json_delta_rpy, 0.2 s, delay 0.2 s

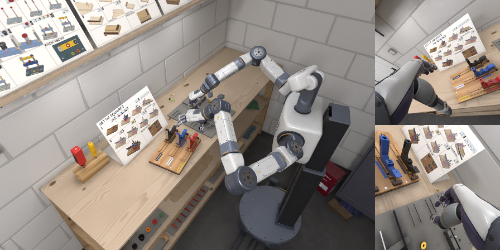R 654 -116 132, 1 0 -100, 93 38 1, 11, tips 15 28 124, 15 65 126, 6 43 74, -10 40 66, -22 39 60. L 539 249 339, 17 0 -99, -99 0 -17, 96, tips 15 12 123, 21 -106 124, 4 -106 125, -13 -107 122, -28 -104 102. Base. Camera 216 1123 1253, 26 -67 -70, -93 -36 -1

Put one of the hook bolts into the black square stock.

{"right": {"position": {"x": 9.8, "y": -42.7, "z": -10.9}, "rotation": {"roll": 0.0, "pitch": 0.4, "yaw": -10.1}}}
